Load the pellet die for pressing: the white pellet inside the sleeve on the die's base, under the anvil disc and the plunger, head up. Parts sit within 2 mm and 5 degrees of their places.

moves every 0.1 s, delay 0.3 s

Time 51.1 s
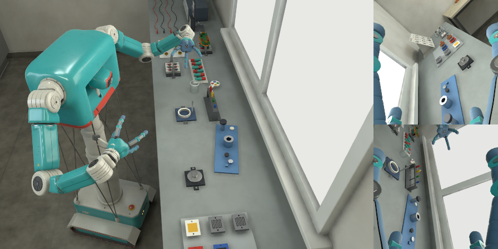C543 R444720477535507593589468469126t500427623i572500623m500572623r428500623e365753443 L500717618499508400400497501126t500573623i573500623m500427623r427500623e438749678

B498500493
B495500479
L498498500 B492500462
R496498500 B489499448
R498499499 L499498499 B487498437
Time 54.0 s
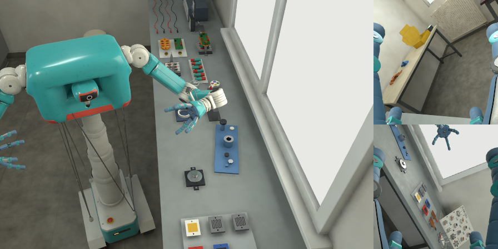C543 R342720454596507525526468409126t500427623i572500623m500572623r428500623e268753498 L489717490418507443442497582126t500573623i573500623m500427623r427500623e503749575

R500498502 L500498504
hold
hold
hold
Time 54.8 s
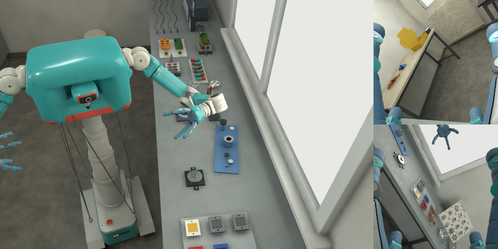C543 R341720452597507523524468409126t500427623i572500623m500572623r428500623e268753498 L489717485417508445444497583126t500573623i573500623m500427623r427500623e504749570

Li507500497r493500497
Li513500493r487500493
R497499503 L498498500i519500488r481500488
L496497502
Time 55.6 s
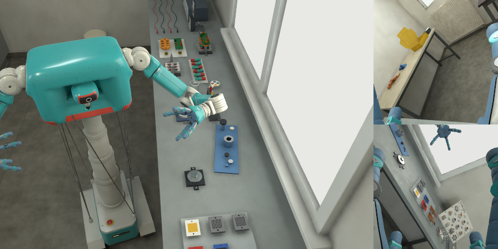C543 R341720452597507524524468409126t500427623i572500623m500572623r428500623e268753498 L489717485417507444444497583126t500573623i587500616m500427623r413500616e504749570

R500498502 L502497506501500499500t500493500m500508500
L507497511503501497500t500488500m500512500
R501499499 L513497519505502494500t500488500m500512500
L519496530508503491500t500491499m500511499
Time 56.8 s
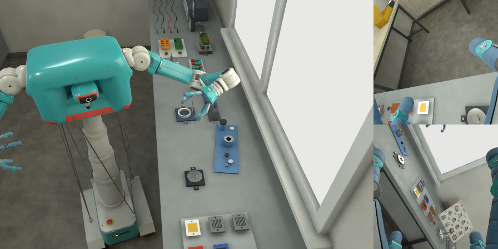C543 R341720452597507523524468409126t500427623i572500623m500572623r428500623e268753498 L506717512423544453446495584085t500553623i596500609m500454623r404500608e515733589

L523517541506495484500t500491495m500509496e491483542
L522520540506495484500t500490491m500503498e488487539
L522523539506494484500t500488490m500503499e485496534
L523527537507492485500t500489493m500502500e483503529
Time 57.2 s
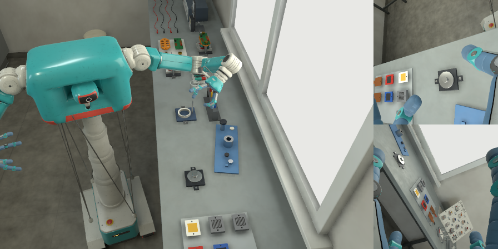C543 R341720452597507523524468409126t500427623i572500623m500572623r428500623e268753498 L517723531439566456442501582060t500543623i596500609m500470613r404500608e515723608

L523530535508491485500t500492496e482497531
L522532532508491486500t500498501i499500501m500507497r501500501e483495528
L522535529509490487500t500507503i500500499m500501500r500500501e484501522
L523538526509489489500t500501499i500500499m500499500
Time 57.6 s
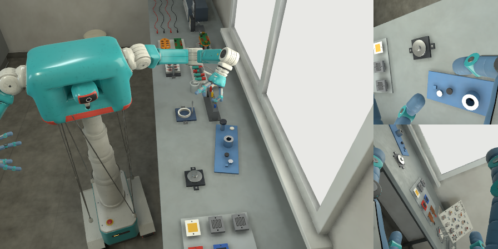C543 R341720452597507523524468409126t500427623i572500623m500572623r428500623e268753498 L527734548461582458436508576042t500530612i596500609m500474611r404500608e509721623

L524539523511489490500t500495497i501500499m500500501
L524540520512489492500t500484492i499500502m500512493r503500503
L524542516513490493500t500497499i500500501m500499500r501500500
L524543512514490495500t500501501i500500501
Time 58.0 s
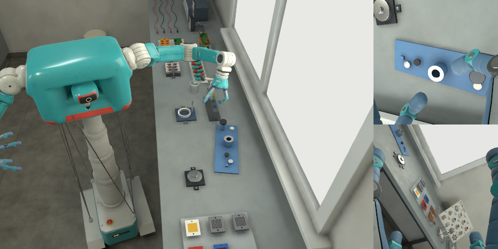C543 R341720452597507523524468408126t500427623i572500623m500572623r428500623e268753498 L538750561484593466427512567040t500531613i595500609m500477610r404500608e502721633

L523539508514490497500r499500499
L520533505512492498500m500496502r498500498
L516526503510494499500i501500499r498500498
L511518501507496500500r497500497
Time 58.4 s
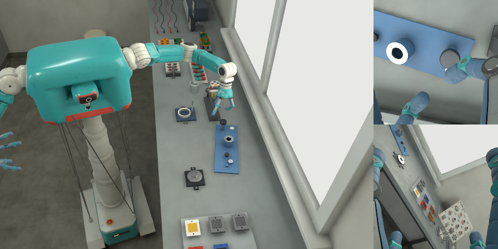C543 R341720452597507523524468409126t500427623i572500623m500572623r428500623e268753498 L549769569497599484418507557030t500522610i596500609m500479609r406500611e502721632

L507509500504498500500
L502503500r497500497
L500500501
hold
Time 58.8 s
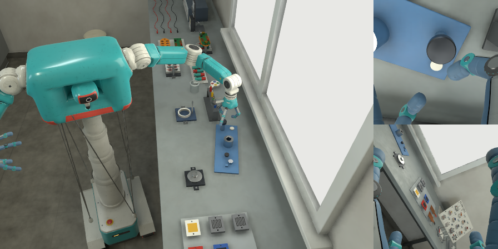C543 R341720452597507523524468408126t500427623i572500623m500572623r428500623e268753498 L556780571500600498414501550035t500524611i595500610m500476611r407500611e507721625

hold
hold
hold
L499498500
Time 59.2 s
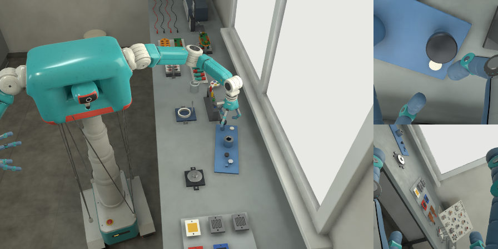C543 R341720452597507523524468409126t500427623i572500623m500572623r428500623e268753498 L557782571500600500413500549036t500525611i595500610m500476611r408500612e508721624

hold
hold
L500498501
hold
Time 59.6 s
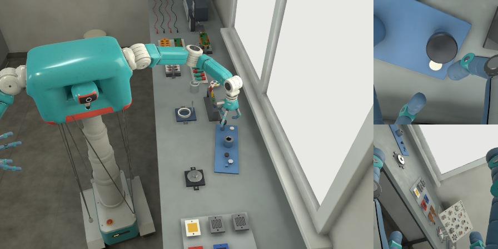C543 R341720452597507523524468409126t500427623i572500623m500572623r428500623e268753498 L557782571500600500413500549036t500525611i595500610m500476611r408500612e508721624

L500500500
L504506501
L509514503e500510494
L513526504e499516490
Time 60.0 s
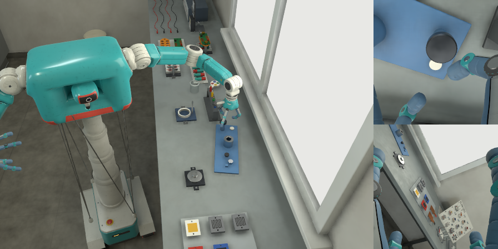C543 R341720452597507523524468409126t500427623i572500623m500572623r428500623e268753498 L557782571500600500413500549036t500525611i595500610m500476611r408500612e508721624

L514537504e500519486
L510537503e500518486
L505533502e498517489
L502524501
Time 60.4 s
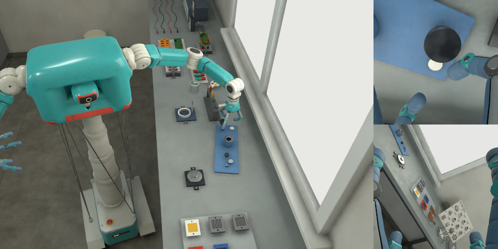C543 R341720452597507523524468409126t500427623i572500623m500572623r428500623e268753498 L560788572500600500413500549036t500525611i595500610m500476611r408500612e508725622

L500516500
L499508500
hold
hold
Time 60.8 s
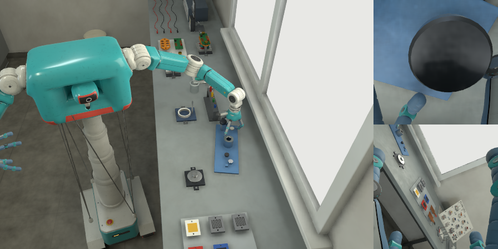C543 R341720452597507523524468408126t500427623i572500623m500572623r428500623e268753498 L563803573500600500413500549036t500525611i595500610m500476611r408500612e508732616

hold
hold
L501500501t500497500m500503500
L501502501t500495500m500505500
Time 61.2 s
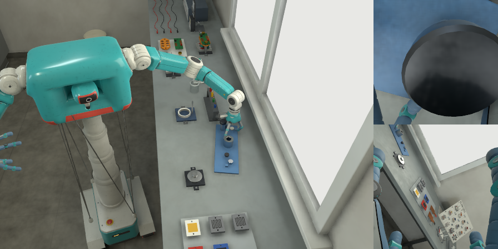C543 R341720452597507523524468409126t500427623i572500623m500572623r428500623e268753498 L563805573500600500413500549036t500525611i595500610m500476611r408500612e507733616

hold
Lt500496500m500505500
Lt500497500m500505500
Lt500497500m500505500
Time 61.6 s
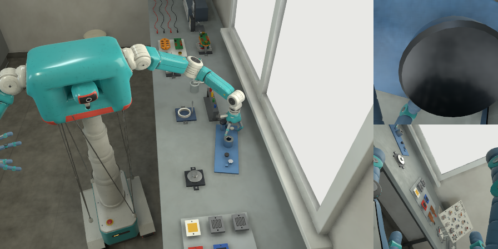C543 R341720452597507523524468409126t500427623i572500623m500572623r428500623e268753498 L563806574500600500413500549032t500522611i595500610m500477611r408500612e507733615

Lt500497500m500505500
Lt500499500m500502500
Lt500500499i500500499m500502499r497500497
Li499500501r498500498
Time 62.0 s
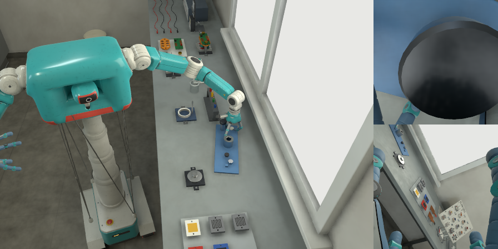C543 R341720452597507523524468409126t500427623i572500623m500572623r428500623e268753498 L563806573500600500413500549023t500518611i595500610m500482611r408500612e507733615

L499499501t500499499m500503499r499500499
L499494501i499500500
L500487501
L501477500
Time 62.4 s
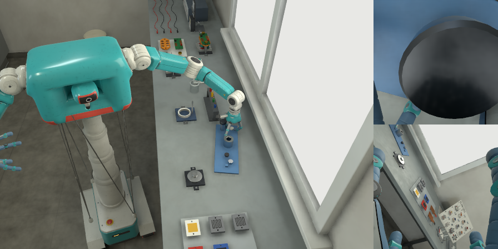C543 R341720452597507523524468408126t500427623i572500623m500572623r428500623e268753498 L563806573500600500413500549022t500518611i594500611m500483611r408500612e507733615

L500470500500500499500i498500502r498500498
L499462497499500495500i499500501e500484514
L497459492499500491500e497485516
L493467478498500487500i498500501
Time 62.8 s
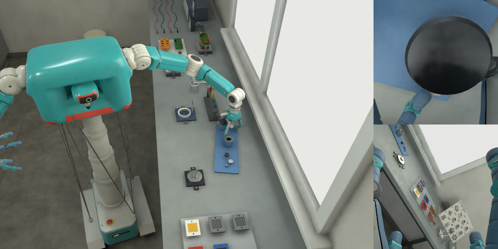C543 R341720452597507523524468409126t500427623i572500623m500572623r428500623e268753498 L563802574500600500413500549021t500518611i592500612m500484611r409500613e508731617

L489480464496500484500
L486489457494500483500
L484493456493500484500e498513494
L482496455493500488500e500517487
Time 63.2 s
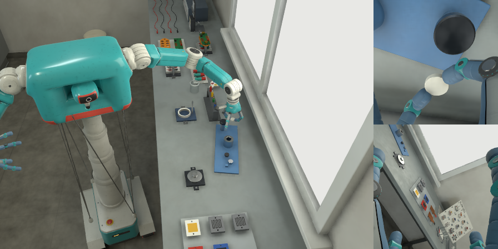C543 R341720452597507523524468409126t500427623i572500623m500572623r428500623e268753498 L562787571510600499414509549021t500518611i591500613m500484611r411500615e507724623

L480498454493500493500e503517481
L478498453494501498500e505516476
L476498454495501501500e505516472
L474498455495502503500e504516470
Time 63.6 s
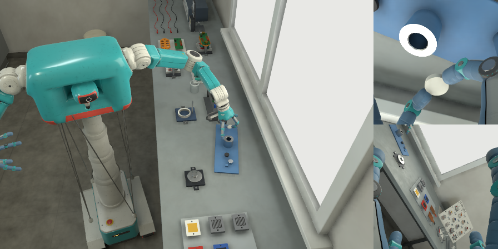C543 R341720452597507523524468409126t500427623i572500623m500572623r428500623e268753498 L556782549535593490419535547021t500518611i590500613m500484611r411500615e507729620

L472499456495502504500e502517469
L470499457496501504500e502516466
L469499458498501506500e501514463
L469498461502501510500e502511457
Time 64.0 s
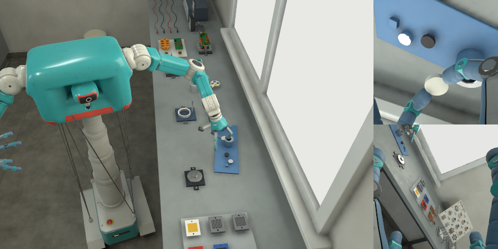C543 R341720452597507523524468409126t500427623i572500623m500572623r428500623e268753498 L547782531536592483420540545021t500518611i590500613m500484611r411500615e509736609

L470498463507501514500e502507450
L469499465510501515500e500505446
L467499466511501515500
L465503467511500513500e497496449
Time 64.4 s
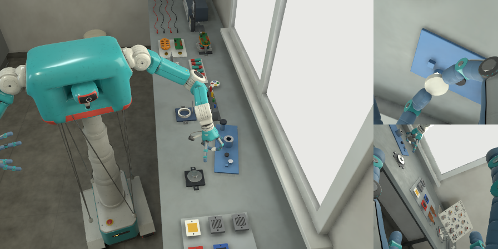C543 R341720452597507523524468409126t500427623i572500623m500572623r428500623e268753498 L532782510526594479417533546021t500518611i590500613m500484611r411500615e510742592

L466508470509500509500
L476517480506500505500
L487525491
L496523497
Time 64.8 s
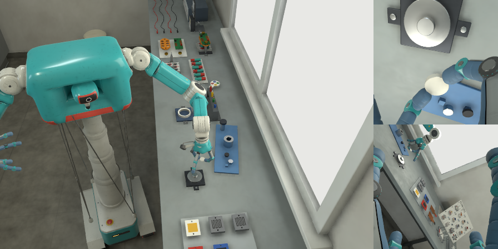C543 R341720452597507523524468408126t500427623i572500623m500572623r428500623e268753498 L517783495504600495413506549021t500518611i590500613m500484611r411500615e509742569

L499516500
L500507501
L500502501
hold
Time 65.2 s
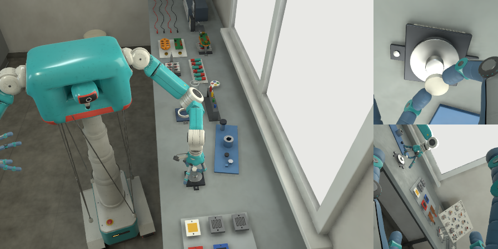C543 R341720452597507523524468408126t500427623i572500623m500572623r428500623e268753498 L510793489500600501413500549021t500518611i590500613m500484611r411500615e506744561

hold
hold
hold
L500502500
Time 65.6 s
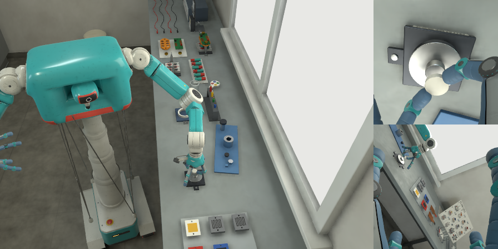C543 R341720452597507523524468408126t500427623i572500623m500572623r428500623e268753498 L510795489500600500413500549021t500518611i590500613m500484611r411500615e505745561

L501506500
L500508500
L500507500
L500506501
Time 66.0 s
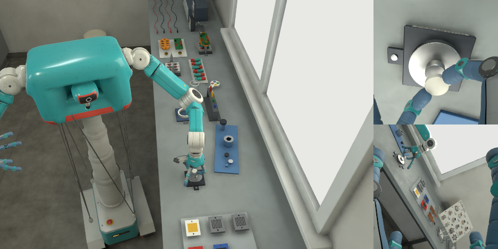C543 R341720452597507523524468409126t500427623i572500623m500572623r428500623e268753498 L511795489500600500413500549021t500518611i590500613m500484611r411500615e505745561

L500504501
hold
hold
hold
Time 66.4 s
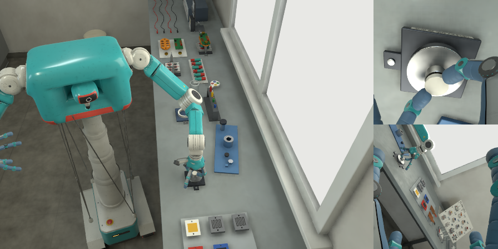C543 R341720452597507523524468409126t500427623i572500623m500572623r428500623e268753498 L511799489500600500413500549021t500518611i590500613m500484611r411500615e504746561

Lt500501502i499500501m500500501r497500498
Lt500509507i495500504m500489509r502500501
Lt500529514i489500507m500466515r507500504
Lt500543512i485500508m500452511r513500507
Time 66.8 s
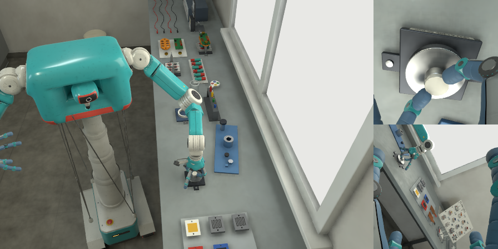C543 R341720452597507523524468409126t500427623i572500623m500572623r428500623e268753498 L511800489500600500413500549021t500518611i590500613m500484611r411500615e504746561

Lt500542506i487500507m500454504r514500507
Lt500528499m500469498
Lt500515497i496500502m500485497
hold
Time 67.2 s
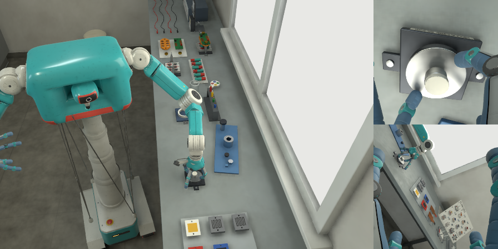C543 R341720452597507523524468409126t500427623i572500623m500572623r428500623e268753498 L511799489500600500413500549070t500543625i581500619m500460625r417500618e504746561

hold
L500491501t500490500i491500500m500507499r509500500
L503484502t500487500i488500500m500511499r513500500
L515480508500498500500i488500500m500511500r512500500e507494507
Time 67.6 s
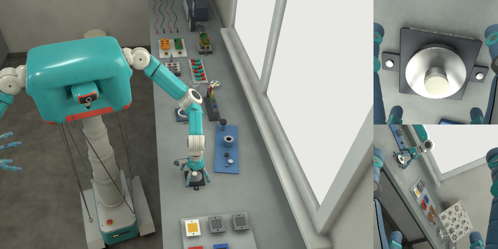C543 R341720452597507523524468409126t500427623i572500623m500572623r428500623e268753498 L511800489500600500413500549126t500572623i573500623m500429624r427500623e504746561

L528481516500495500500t500492499i489500499m500510499r511500499e510492512
L538487521500491500500t500494500i489500500m500511500r511500500e511491516
L543494523500486500500t500495500i488500500m500511500r512500500e510491516
L545498524500484500500t500495500i488500500m500512500r512500500e508492515
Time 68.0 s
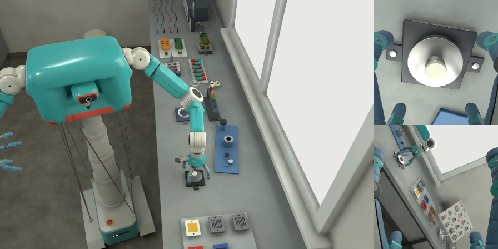C543 R341720452597507523524468408126t500427623i572500623m500572623r428500623e268753498 L513794491500600500412500548109t500561623i562500623m500438623r439500623e506744562

L545499524500484500500t500494500i488500500m500512500r512500500e507492513
L544500524500484500500t500493500i488500500m500512500r512500500e507492510
L542500523500485500500t500492500i488500500m500512500r512500500e506492507
L537501520500489500500t500491500i488500500m500512500r512500500e505492503
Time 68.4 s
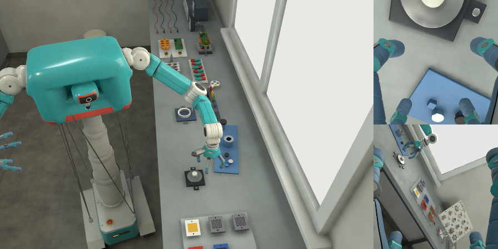C543 R341720452597507523524468409126t500427623i572500623m500572623r428500623e268753498 L531791500500600500405500531091t500554623i549500623m500450623r451500623e510740569

L530503516500494500500t500491500i488500500m500512500r512500500e503494500
L519506510t500488500i489500500m500511500r510500500
L509507506500499499500t500488500i495500500m500505500r505500500
L503505502t500488500i496500500m500505500r504500500
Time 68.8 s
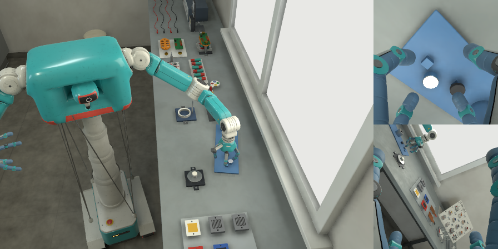C543 R341720452597507523524468409126t500427623i572500623m500572623r428500623e268753498 L549792510499600500401499510068t500545623i536500623m500463623r464500623e513737572

Lt500498499i496500499m500504499r504500499
Lt500499500i494500499m500506499r506500499
Lt500499500i499500500m500501500r501500500
Lt500496499i498500499m500502499r502500499
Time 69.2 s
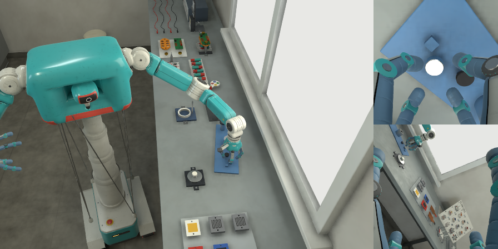C543 R341720452597507523524468409126t500427623i572500623m500572623r428500623e268753498 L555795513500600500400500508046t500531623i527500623m500473623r473500623e513736572

L500500501t500497500i502500500m500498500r498500500
L500508501i499500500m500502500r501500500
L500515500t500499500i498500500m500502500r502500500
L500516500i500500501m500501500r500500501
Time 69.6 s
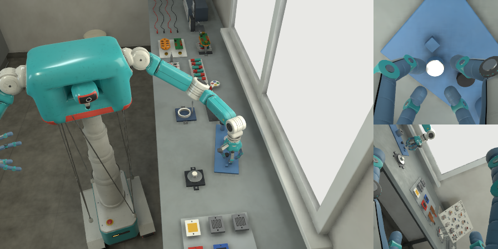C543 R341720452597507523524468409126t500427623i572500623m500572623r428500623e268753498 L555795513500600500400500508040t500529623i523500623m500476623r477500623e513736572

L500513500t500498499i498500499m500501499r502500499
L500507500t500498501i503500501m500497501r497500501
L500502501t500498501m500497501
Li503500501r497500501
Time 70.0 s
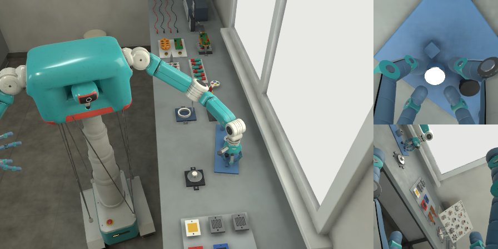C543 R341720452597507523524468409126t500427623i572500623m500572623r428500623e268753498 L555799513500600500400500508037t500527623i523500623m500477623r477500622e512738570

hold
hold
Lt500495500i495500500m500505500r505500500
Lt500494500i494500500
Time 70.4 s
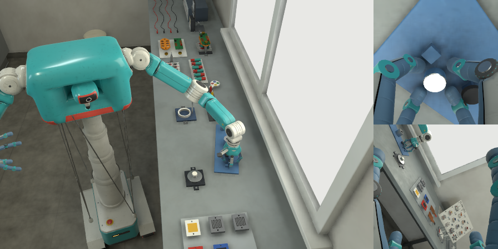C543 R341720452597507523524468409126t500427623i572500623m500572623r428500623e268753498 L555803513500600500400500508036t500525623i525500623m500475623r476500623e512739570

Lt500494500m500506500r506500500
Lt500494500i494500500m500506500r506500500
Lt500494500i494500500m500506500r506500500
Lt500494500i494500500m500506500r506500500
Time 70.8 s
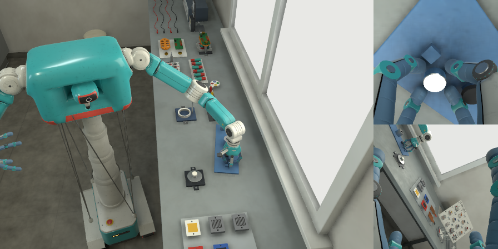C543 R341720452597507523524468409126t500427623i572500623m500572623r428500623e268753498 L555803513500600500400500508033t500523624i523500624m500477623r477500623e512739570

Lt500498499i497500499m500503499r502500499
Lt500495497i492500496m500508496r507500496
Lt500491495i487500493m500513493r512500493
Lt500489494i485500492m500515492r515500492
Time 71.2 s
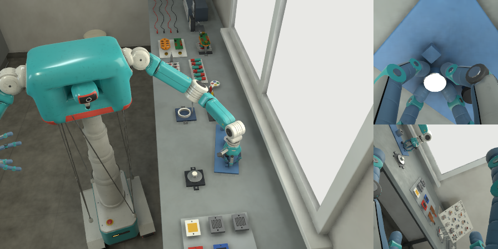C543 R341720452597507523524468409126t500427623i572500623m500572623r428500623e268753498 L555802513500600500400500508022t500516624i518500624m500481624r482500624e512738570

Lt500490495
Lr513500494
L500498500
hold
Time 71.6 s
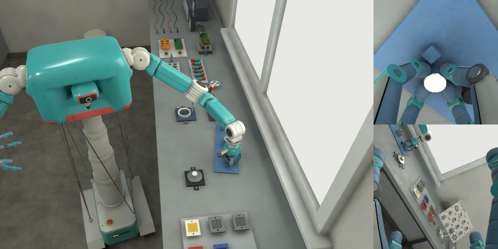C543 R341720452597507523524468409126t500427623i572500623m500572623r428500623e268753498 L555803513500600500400500508020t500516623i517500624m500482623r483500623e512739570

hold
L499491501
L498482500
L490473496
L479469490
R499499501 L467475484e498504501
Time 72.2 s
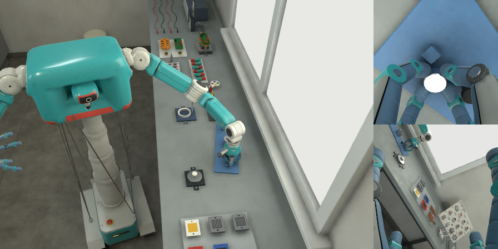C543 R341720452597507523524468409126t500427623i572500623m500572623r428500623e268753498 L555801513500600500400500508020t500516623i517500623m500483623r483500623e512738570

L457484479e494510495
L452493477e492512491
L452496476e490512487
L452498476e489513484
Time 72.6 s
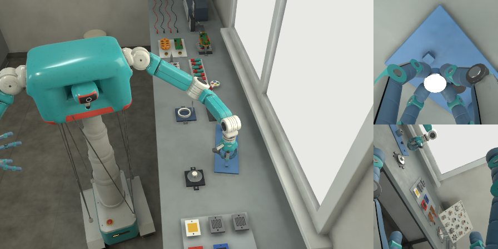C543 R341720452597507523524468409126t500427623i572500623m500572623r428500623e268753498 L547790508501600500400501508020t500516623i517500623m500483623r483500623e513737572

L453499477e488512482
L458501480e490508484
L466502483e495501486
L478506489500500501500e498500491
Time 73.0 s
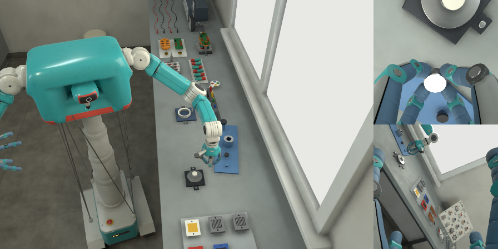C543 R341720452597507523524468409126t500427623i572500623m500572623r428500623e268753498 L526789498501600500400501508020t500516623i517500623m500483623r483500623e509742568

L489508495
L495505499
hold
hold
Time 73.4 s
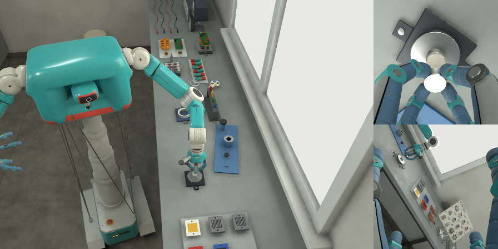C543 R341720452597507523524468408126t500427623i572500623m500572623r428500623e268753499 L511791490500600500400500508020t500516623i517500623m500483623r483500623e506744562

hold
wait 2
L501499501
hold
hold
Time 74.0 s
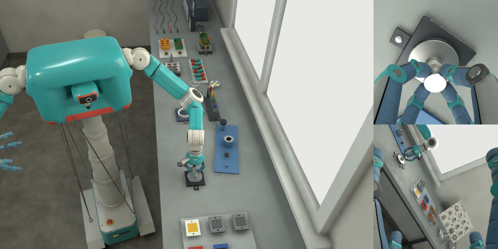C543 R341720452597507523524468409126t500427623i572500623m500572623r428500623e268753498 L510792490500600500400500508020t500516623i517500623m500483623r483500623e505745561

hold
L500502500
L500504500
L500505500
L500504500
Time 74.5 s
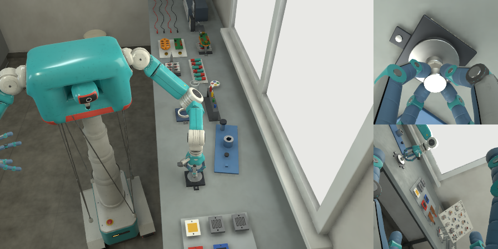C543 R341720452597507523524468409126t500427623i572500623m500572623r428500623e268753498 L510792490500600500400500508020t500516623i517500623m500483623r483500623e505745561

hold
hold
hold
hold
